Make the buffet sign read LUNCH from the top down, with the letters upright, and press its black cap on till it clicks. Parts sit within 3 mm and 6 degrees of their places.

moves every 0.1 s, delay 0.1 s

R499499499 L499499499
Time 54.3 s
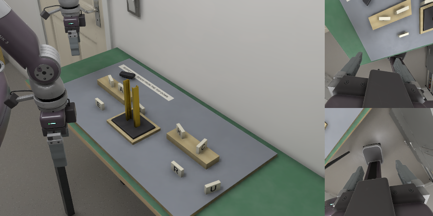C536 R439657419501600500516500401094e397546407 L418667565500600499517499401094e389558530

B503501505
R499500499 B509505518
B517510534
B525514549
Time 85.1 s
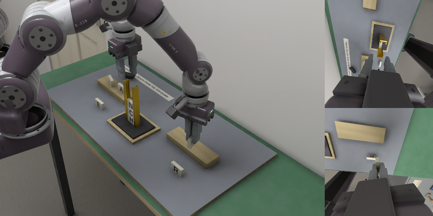C536 R518679457501600500587499451010e470571447 L468666517500600500422500437034e415562517

R460476548500469501500 L476518552500508501500
R459479548501468501500 L476521553501508500500
R459482549501468501500 L476524552501508500500
R459485549500469501500 L476526550501508500500
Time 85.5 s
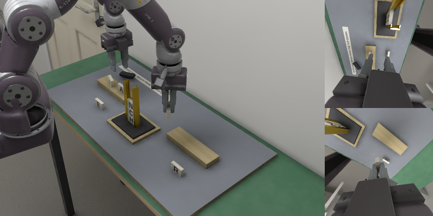C536 R501668478501600500600499496010e456562456 L459673539500600499415500447034e413563529

R460488549500470501500 L477528548501508500500
R461490547501471501500 L480529544501508500500
R465493542501474501500 L483527536502507500500
R471497535501478501500 L487524527502505500500
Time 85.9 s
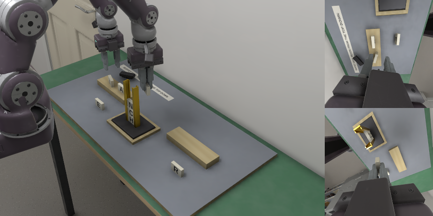C536 R484663498501600499591499541010e445558464 L449685560500600498410499457034e414570543

R478500526501484501500 L491520517501504500500
R484502518501489500500 L495516511501503500500
R490502511501493500500 L497510505
R494502506 L498506501
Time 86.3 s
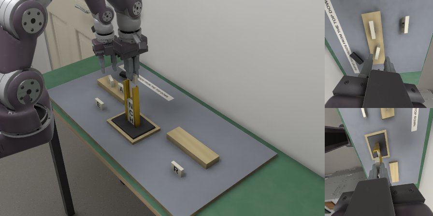C536 R473663511501600499578500563010e441559470 L445694569500600499407500463034e415577550

R497502502 L499503500
R498502500 L500502500
R499501500 L500501499
hold
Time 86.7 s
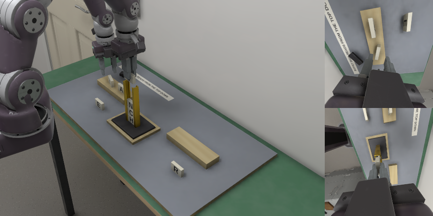C536 R472664513501600500576500565010e440560471 L445697570500600500407500463034e416578551

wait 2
L499499499
hold
R500499498 L500499498
R500499497
hold
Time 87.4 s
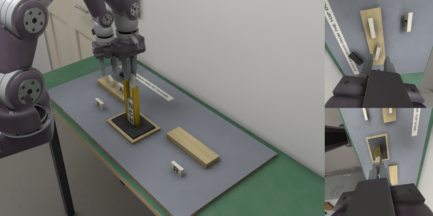C536 R472664513501600500576500565010e441560471 L445697570500600500407500463034e416578551

hold
hold
R499502499
R500506499
R500507499500500501500
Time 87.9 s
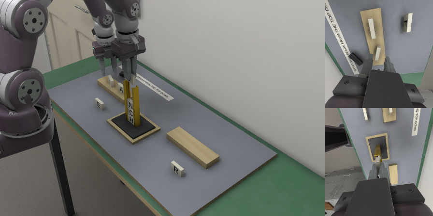C536 R472665512500600500576500565010e441560471 L445697570500600500407500463034e416578551

R500506499
R499505499
R499502499
hold
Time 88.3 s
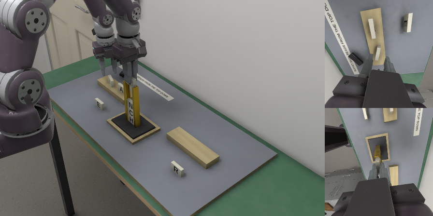C536 R472668512500600500576500565010e442562473 L445697570500600500407500463034e416578551

hold
R499503499 L500502499
R499509499 L502508499
R499517499 L502513500500501500500
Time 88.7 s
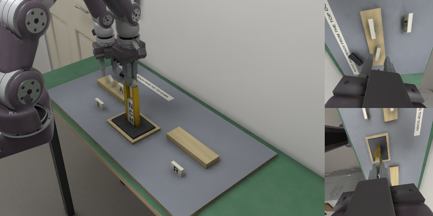C536 R472668512500600500576500565010e442562473 L445697569500600500407500463034e417579551

R500523499 L502515500
R499525499 L500514499500500500489
R499522499 L499511499
R499516499 L500506499
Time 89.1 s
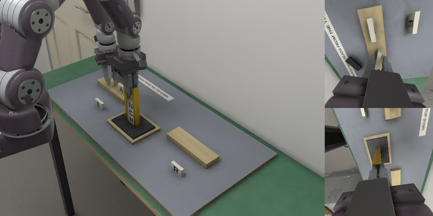C536 R472679512499600500576501565010e445567477 L446704570499600499407499464023e419584553

R499510499
R499505499500500499510 L499499499501500500477
hold
R499499499500500500500
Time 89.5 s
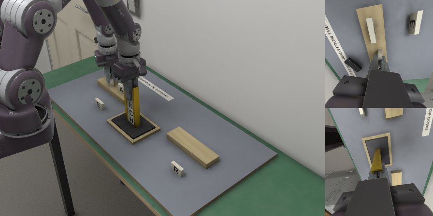C536 R472684512500600500576500564020e447570479 L446706570499600500407499464010e420586553

hold
hold
hold
R500490499500500500515 L500489499
R500478499 L500478497
